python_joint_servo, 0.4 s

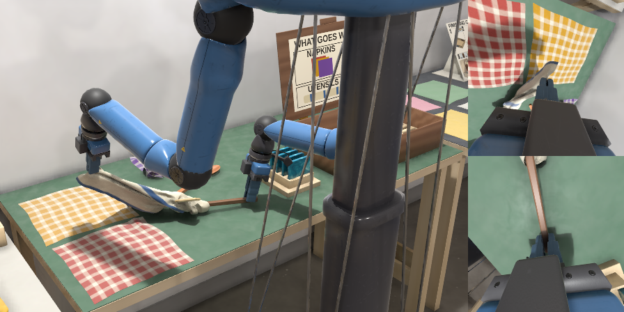R joints -15 -7 96 11 -81 -57, 394 -88 832, 8 21 -97, 94 -33 0, 12. L joints 17 10 103 6 -93 74, 550 333 993, 35 0 -94, 94 -1 35, 2. Torso joints 797. Base. Camera -818 840 1678, 74 -53 -42, -59 -81 -1
right.servo_j([-0.266, -0.127, 1.668, 0.185, -1.411, -0.988])
right.gripper.move(0.012)
left.servo_j([0.292, 0.183, 1.793, 0.101, -1.631, 1.296])
left.gripper.move(0.002)
torso.move(0.797)
base.move(0.000, 0.000, 0.000)

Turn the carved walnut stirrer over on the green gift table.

right.servo_j([-0.272, -0.123, 1.664, 0.173, -1.418, -0.982])
right.gripper.move(0.000)
left.servo_j([0.326, 0.164, 1.907, 0.138, -1.637, 1.276])
left.gripper.move(0.003)
